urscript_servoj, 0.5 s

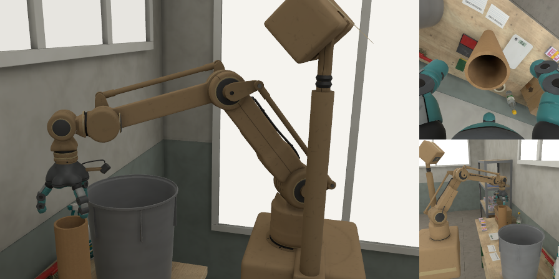R joints -26 38 104 0 90 -64, 617 282 1421, 0 0 -100, 0 100 0, 119, tips 0 -70 120, 61 35 119, -60 35 120. Torso joints 440. Camera -6 1228 1881, 24 -94 -25, -97 -25 1
servoj([-0.4477, 0.6679, 1.8197, 0.0013, 1.5747, -1.1234])
rq_move(26)
set_thumb([0.000, -0.070, 0.120])
set_index([0.061, 0.035, 0.119])
set_middle([-0.060, 0.035, 0.120])
set_torso([0.440])

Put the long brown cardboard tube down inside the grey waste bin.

servoj([-0.4451, 0.6820, 1.8275, -0.0001, 1.5708, -1.1257])
rq_move(25)
set_thumb([0.000, -0.070, 0.119])
set_middle([-0.061, 0.035, 0.119])
